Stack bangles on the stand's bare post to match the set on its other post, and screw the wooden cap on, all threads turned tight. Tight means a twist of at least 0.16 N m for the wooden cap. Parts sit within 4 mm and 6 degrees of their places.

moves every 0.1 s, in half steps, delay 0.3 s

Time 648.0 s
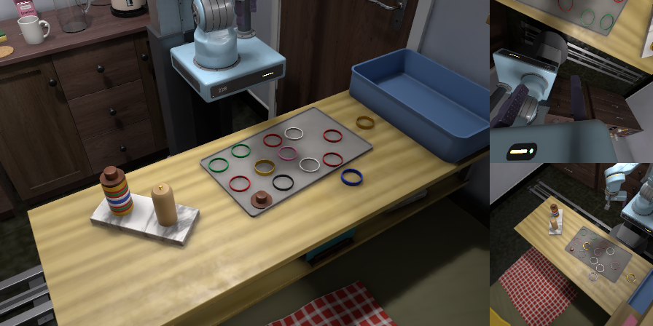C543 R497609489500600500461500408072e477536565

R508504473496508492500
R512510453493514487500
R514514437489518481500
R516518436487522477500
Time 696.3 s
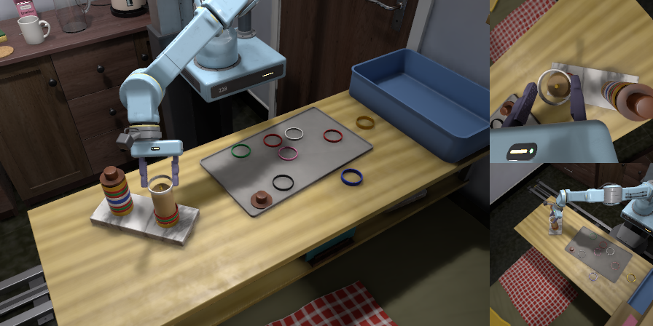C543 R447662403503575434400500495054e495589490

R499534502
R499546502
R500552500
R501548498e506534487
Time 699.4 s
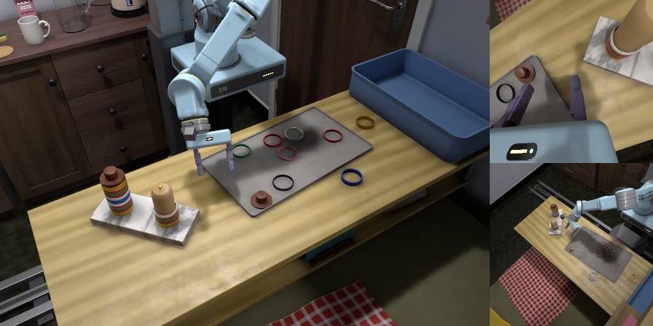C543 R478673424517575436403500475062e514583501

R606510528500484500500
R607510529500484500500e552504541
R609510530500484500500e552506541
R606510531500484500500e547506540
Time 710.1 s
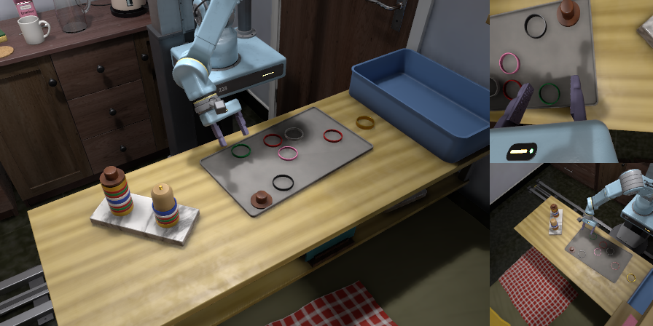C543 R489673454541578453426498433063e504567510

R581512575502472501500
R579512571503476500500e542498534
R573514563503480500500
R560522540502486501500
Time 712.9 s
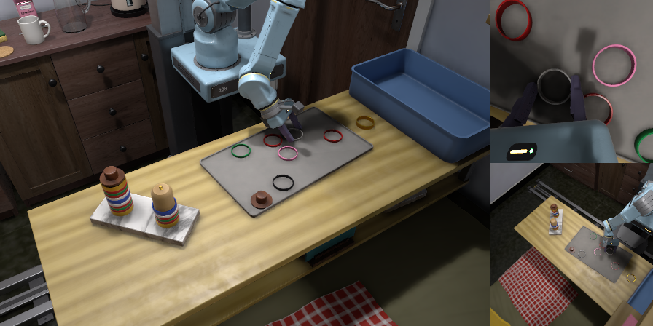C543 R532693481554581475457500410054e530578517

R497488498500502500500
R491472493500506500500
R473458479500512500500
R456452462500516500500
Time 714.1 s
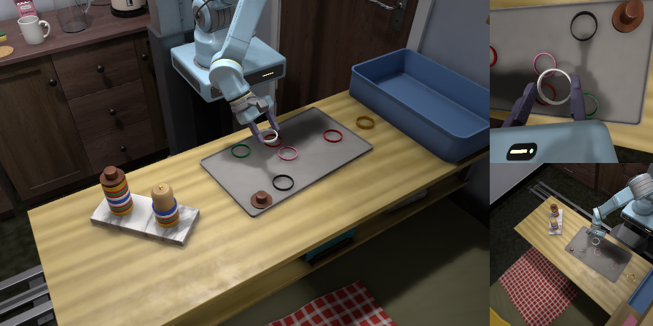C543 R508676458543581460431501427054e514567516

R421468429500532500500
R420468431500532500500
R420466431497532500500
R421468432499530502500e486518476
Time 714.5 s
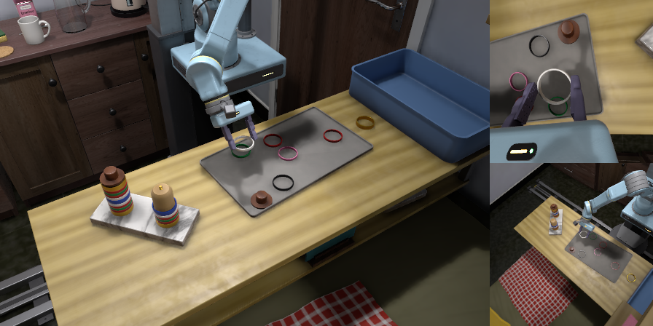C543 R491669443533581451417501445054e507567512

R424468432500530500500e488524473
R421468429500530500500e484528469
R421470429500528500500e479532465
R424476429500526500500e477538461
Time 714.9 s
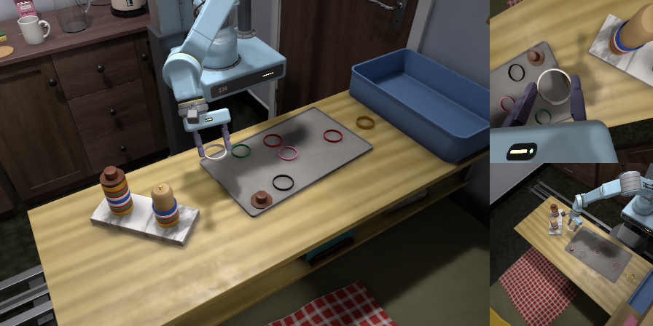C543 R472661426519581444405500469054e502571506

R428486433498522499500e475544457
R432496438497520500500e472548458
R448508453499514502500
R470518471500508500500
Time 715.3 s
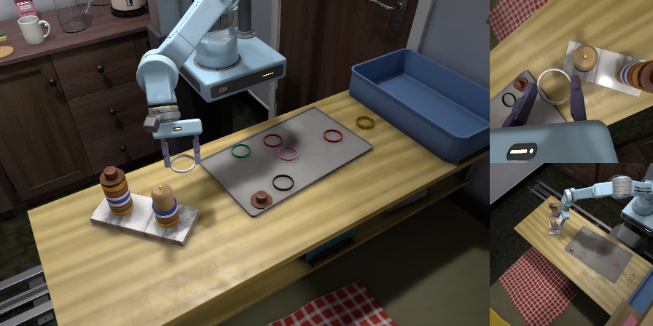C543 R457656412509581442401500486054e498577500

R486522486
R497520495
R500512500
R500506500
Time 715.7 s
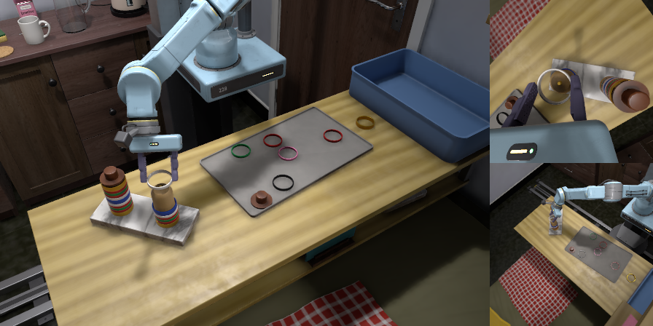C543 R447659403503581441400500495054e493587491

hold
hold
hold
R500508500
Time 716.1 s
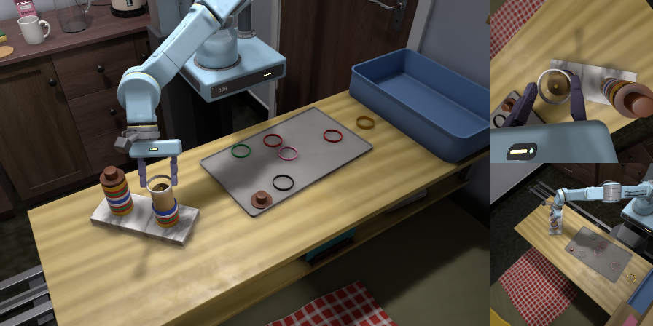C543 R447661403503581441400500495054e493588491

R500516500
R500522500
R499524502
R500532500
R500538500
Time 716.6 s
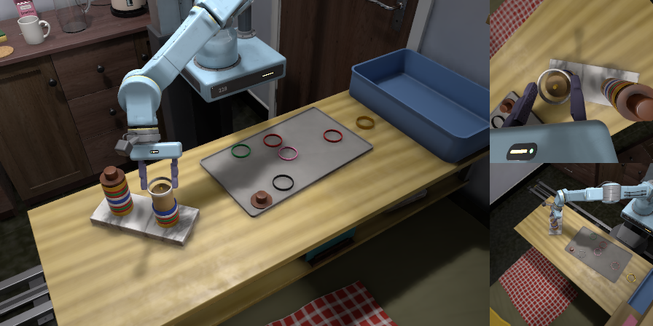C543 R447663403503581441400500495054e492588490

R500538500
R500534500
R502522501
R502510501
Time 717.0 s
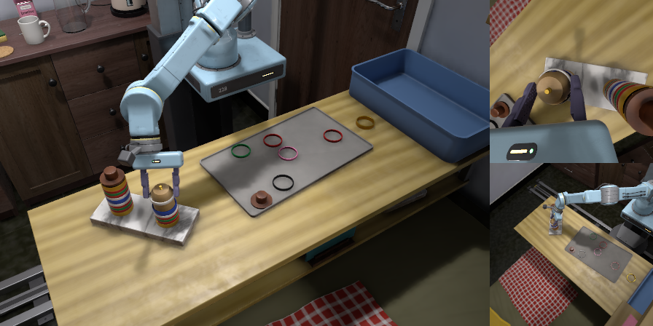C543 R447670403503581441400500495054e492592488

R500502500
hold
hold
R500500500
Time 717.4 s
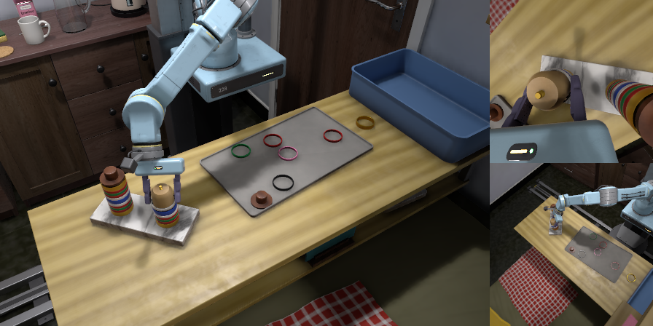C543 R447674403503581441400500495054e492594487

R500500500500500500510
R500500500500500500509
hold
hold
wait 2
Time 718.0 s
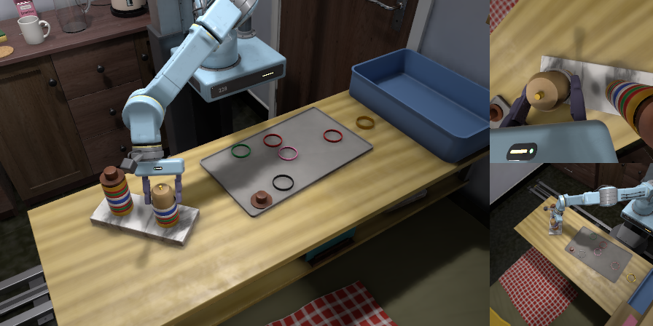C543 R447674403503581441400500495061e492594487

R497494508
R495484516500498500500
R497470536500490500500
R502462555500484500500
R515466568500480500500
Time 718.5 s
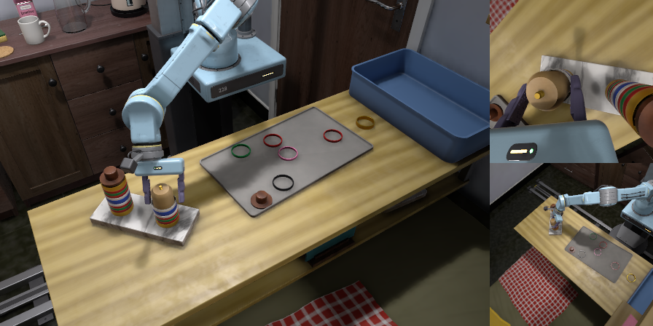C543 R446674403503581441400500495063e492594487

R534480570500474500500e504446537
R554498574500470500500
R567510576500468500500
R573516576502468501500
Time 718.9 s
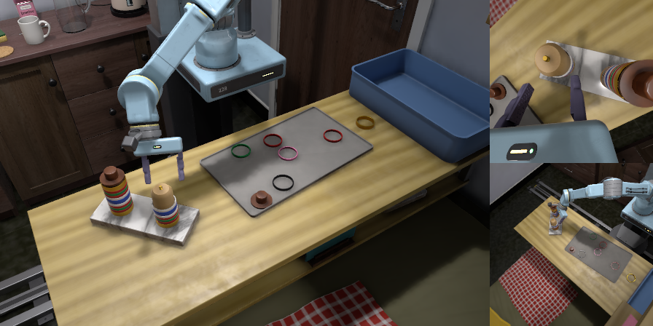C543 R448666416511580442402500482063e491579495

R577518577502466501500
R577518577500464500500
R577516577501464498500
R578516578501464498500
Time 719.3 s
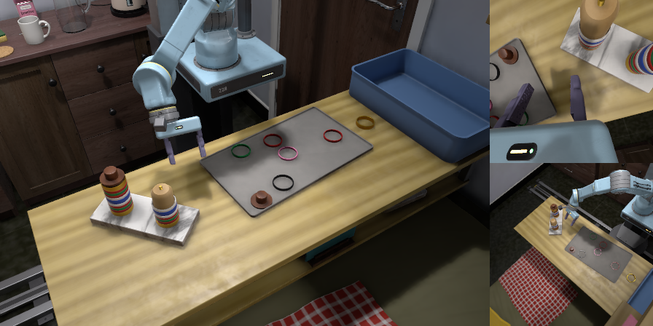C543 R460668430522580445407500462063e493573501

R575516575500466500500
R577518580500466500500
R576516578502468501500
R576516578503470500500
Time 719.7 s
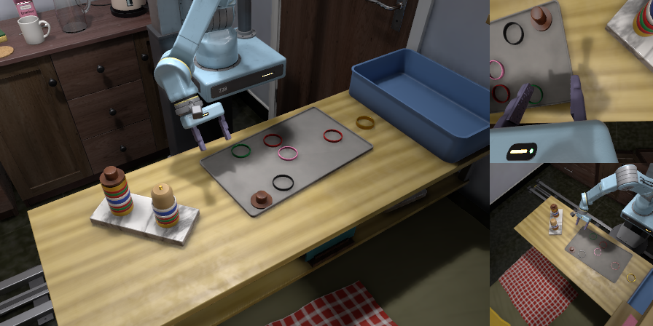C543 R479672449537580454423500437063e495565509

R574516577501470498500
R569518571500474500500e533498516
R564520561500478500500
R553526540500486500500
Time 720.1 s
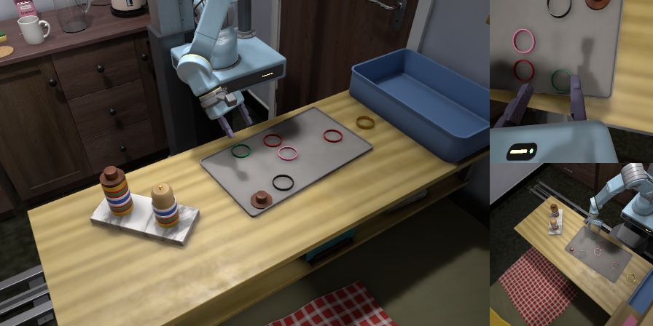C543 R493675465546581463438500422063e499563513

R539532516
R527528501503498500500
R514518496
R505508497
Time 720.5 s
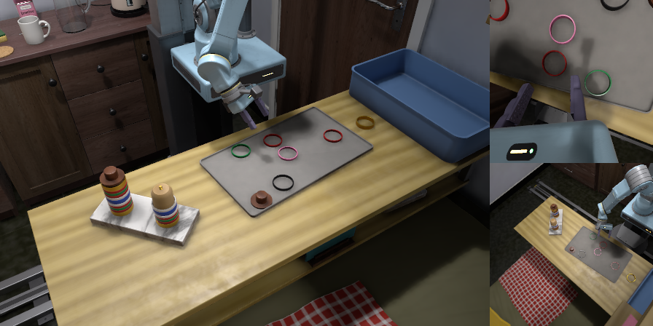C543 R506679478551581470451499413063e506564515

hold
R501502498
hold
R500500500
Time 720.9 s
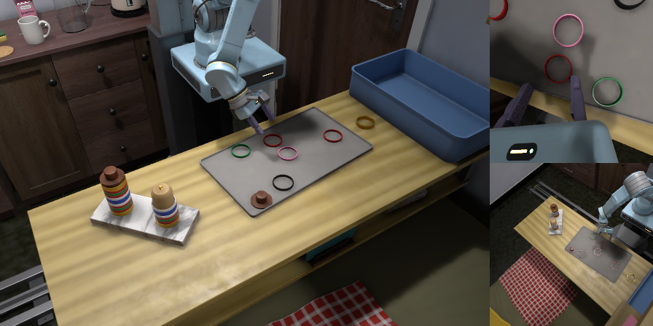C543 R510683477552581472452500413063e509567513

hold
hold
hold
R507510495
R512520492
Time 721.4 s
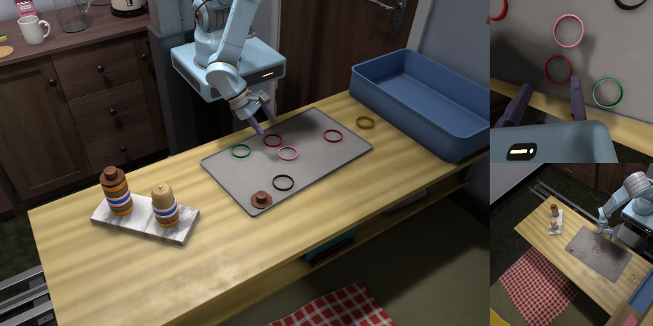C543 R511684477552581472452500413063e510568513

R517528488
R517530488
R517528488
R513522490
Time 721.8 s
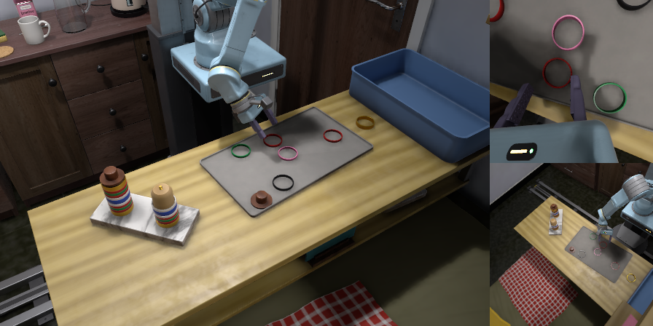C543 R513687476552581472452500413063e512571510

R508512496
R504506498
hold
hold
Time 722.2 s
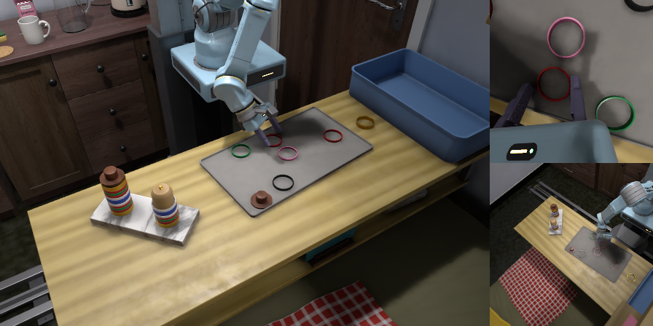C543 R516692474552581472452500413063e515575508

R500500500500500500489
hold
hold
R500500500500500500494
hold
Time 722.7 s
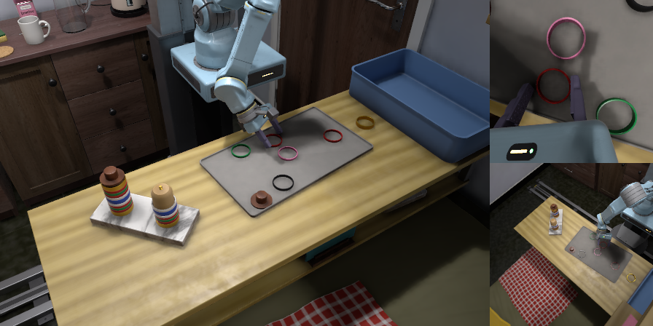C543 R516692474552581472452500413057e515576508

hold
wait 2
R497488498500502500500
R491474493500506500500
R476460478500512500500
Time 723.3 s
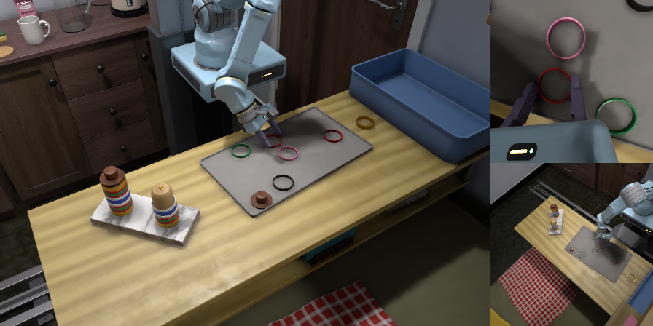C543 R516692474552581472451500413055e515576508

R462452462500518500500
R444454442500524500500
R432462431500526500500
R426468423499528502500
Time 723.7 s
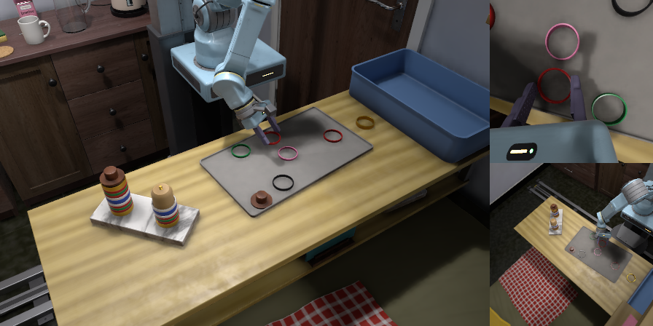C543 R514687472550581469448500415055e513572510

R425468424499532502500
R426468426500534500500
R426466426498532499500
R425468427498532499500
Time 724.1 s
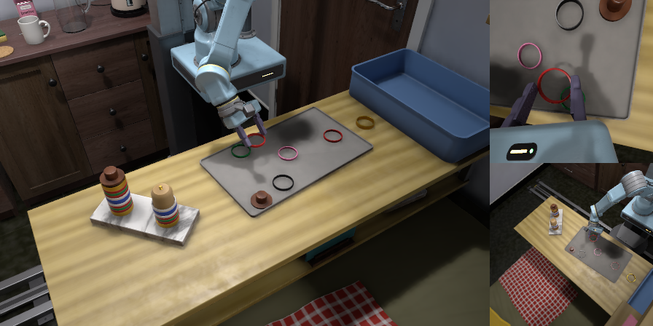C543 R500679457543581460432500426055e505568510

R425468427500534500500
R428468427500534500500
R426466426499534502500
R429468428499532502500
